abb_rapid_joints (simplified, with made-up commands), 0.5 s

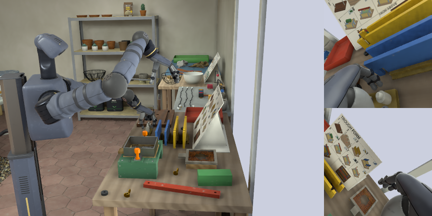R joints 114 35 -76 90 -101 96 -127, 571 -148 394, 0 0 -100, 100 0 0, 96, tips 15 -12 123, 21 106 124, 4 106 125, -13 107 122, -28 104 102. L joints 60 50 -68 114 40 -79 63, 547 194 52, 0 0 -100, -100 -3 0, 40, tips 15 -19 125, 23 -74 126, 6 -75 125, -10 -40 66, -22 -39 60. Torso joints 674. Base. Camera 237 -1576 704, 21 93 -29, 97 -23 -2
T_ROB_R: MoveAbsJ [114.1,34.9,-75.9,89.9,-100.6,96.5,-126.9], v10, fine, tool0;
T_ROB_R: g_MoveTo 96.0;
T_ROB_R: Set_thumb [14.9,-12.0,123.1];
T_ROB_R: Set_index [21.1,105.6,124.2];
T_ROB_R: Set_middle [3.9,106.3,125.3];
T_ROB_R: Set_ring [-12.6,106.7,121.6];
T_ROB_R: Set_little [-28.2,104.3,102.2];
T_ROB_L: MoveAbsJ [60.3,49.6,-67.7,114.4,39.7,-78.9,63.2], v10, fine, tool0;
T_ROB_L: g_MoveTo 40.0;
T_ROB_L: Set_thumb [15.1,-19.2,124.6];
T_ROB_L: Set_index [23.2,-73.9,125.9];
T_ROB_L: Set_middle [6.1,-74.5,125.3];
T_ROB_L: Set_ring [-9.7,-40.3,66.3];
T_ROB_L: Set_little [-21.7,-39.5,60.0];
Set_torso [673.6];
Set_base [0.0,0.0,0.0];

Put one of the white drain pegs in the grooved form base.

T_ROB_L: MoveAbsJ [59.3,49.5,-68.1,114.2,38.6,-78.0,63.5], v20, fine, tool0;
T_ROB_L: g_MoveTo 33.6;
T_ROB_L: Set_thumb [15.1,-24.2,124.6];
T_ROB_L: Set_index [23.2,-67.9,125.9];
T_ROB_L: Set_middle [6.1,-70.5,125.3];
T_ROB_L: Set_little [-21.6,-39.5,60.1];
